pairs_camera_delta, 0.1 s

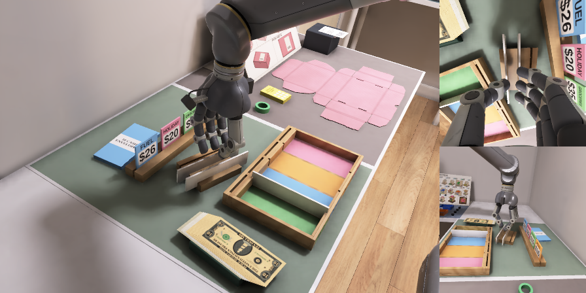R -1 -3 862, -10 79 61, -55 -55 62, 11, tips 0 -18 176, 30 16 178, 0 16 178, -30 16 178. Camera 602, 10 -79 -60

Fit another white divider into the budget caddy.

position x=-17 y=+0 z=+10 rotation rx=+0.1 ry=-3.1 rz=-2.3 grip=-1 thumb thumb_x=+0 thumb_y=+0 thumb_z=+0 index index_x=+0 index_y=-1 index_z=+0 middle middle_x=+0 middle_y=+0 middle_z=+0 ring ring_x=+0 ring_y=+0 ring_z=+0
